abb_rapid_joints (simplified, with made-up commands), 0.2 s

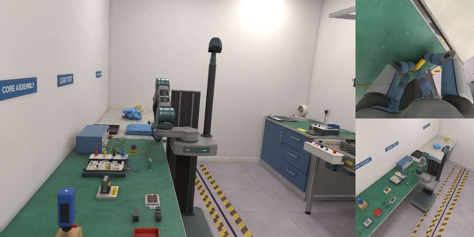R joints 88 86 35 107 5 44 91, -296 -182 26, 9 7 -99, -4 100 7, 4, tips 0 -12 159, 44 0 157, 0 11 157, -32 0 157. Torso joints 582. Base. Camera 1808 -324 607, -97 14 -18, 13 99 6
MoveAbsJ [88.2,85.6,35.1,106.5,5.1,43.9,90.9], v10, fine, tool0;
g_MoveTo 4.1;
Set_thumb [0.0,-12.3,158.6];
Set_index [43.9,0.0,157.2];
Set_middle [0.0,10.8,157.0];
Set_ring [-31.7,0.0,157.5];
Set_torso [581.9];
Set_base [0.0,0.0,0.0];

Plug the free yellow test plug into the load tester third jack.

MoveAbsJ [88.4,85.4,32.5,106.1,5.4,47.1,90.5], v100, fine, tool0;
g_MoveTo 0.0;
Set_thumb [0.0,-11.3,157.1];
Set_index [42.9,0.0,158.0];
Set_middle [0.0,6.0,154.5];
Set_ring [-33.1,0.0,157.7];
